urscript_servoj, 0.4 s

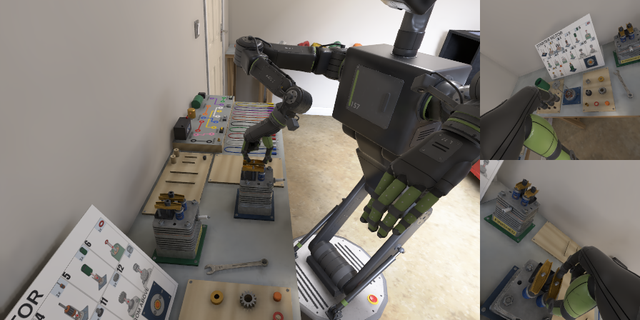R joints 97 26 -104 124 59 -99 127, 421 -92 168, 1 0 -100, 87 -49 1, 25, tips 15 16 124, 16 67 124, 6 45 63, -11 43 56, -22 42 51. L joints 54 70 -16 123 76 -102 37, 404 345 339, 0 0 -100, -100 0 0, 96, tips 15 12 123, 21 -106 124, 4 -106 125, -13 -107 122, -28 -104 102. Torso joints 445. Base. Camera 780 530 652, -36 -74 -56, -90 43 2
servoj([1.6960, 0.4620, -1.8167, 2.1555, 1.0257, -1.7360, 2.2090]) # right
rq_move(188) # right
set_thumb([0.015, 0.016, 0.124]) # right
set_index([0.016, 0.067, 0.124]) # right
set_middle([0.006, 0.045, 0.063]) # right
set_ring([-0.011, 0.043, 0.056]) # right
set_little([-0.022, 0.042, 0.051]) # right
servoj([0.9460, 1.2296, -0.2728, 2.1506, 1.3191, -1.7839, 0.6513]) # left
rq_move(0) # left
set_thumb([0.015, 0.012, 0.123]) # left
set_index([0.021, -0.106, 0.124]) # left
set_middle([0.004, -0.106, 0.125]) # left
set_ring([-0.013, -0.107, 0.122]) # left
set_little([-0.028, -0.104, 0.102]) # left
set_torso([0.445])
set_base([0.000, 0.000, 0.0000])

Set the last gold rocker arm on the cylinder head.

servoj([1.6933, 0.4669, -1.8212, 2.1491, 1.0189, -1.7314, 2.2037]) # right
rq_move(153) # right
set_thumb([0.015, 0.007, 0.124]) # right
set_index([0.015, 0.086, 0.126]) # right
set_middle([0.006, 0.044, 0.070]) # right
set_ring([-0.011, 0.041, 0.063]) # right
set_little([-0.021, 0.040, 0.056]) # right
servoj([0.9496, 1.2259, -0.2760, 2.1493, 1.3168, -1.7864, 0.6515]) # left
set_base([0.000, 0.000, -0.0001])
